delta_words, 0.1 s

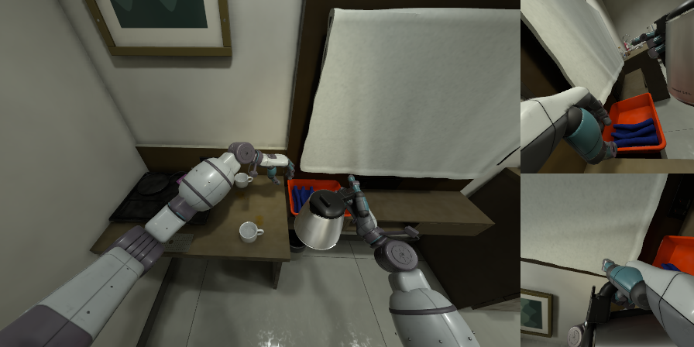R 241 448 402, -88 -32 36, 31 19 93, 0, tips 74 122 97, 31 49 79, 7 58 77. L 106 552 577, 31 95 7, -88 31 -36, 36, tips 22 -30 153, 30 -86 154, 6 -86 154. Base. Head 2 42. Camera 1470, 0 67 74, 100 0 0

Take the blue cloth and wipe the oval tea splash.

R right 49 down 2 near 32 tipnear 1 tipleft 1t509496502i501501495m500502498 L right 59 down 28 away 11 tipaway 1 cw 10 tipleft 4 close 1t500500500i500500499 B500500500
